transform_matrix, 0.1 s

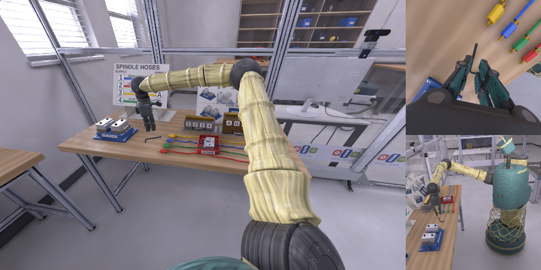R 816 -286 83, 0 0 -100, -89 45 0, 18. Base. Head -42 34. Camera 116 -60 480, 62 -55 -56, -67 -74 0
matrix: -0.454 -0.891 0.002 0.816 -0.891 0.454 -0.004 -0.286 0.003 -0.004 -1.000 0.083; gripper: 0.018
base: 0.000 0.000 0.000
head: -0.733 0.593

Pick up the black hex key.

matrix: -0.375 -0.927 -0.004 0.812 -0.927 0.375 0.003 -0.288 -0.001 0.005 -1.000 0.078
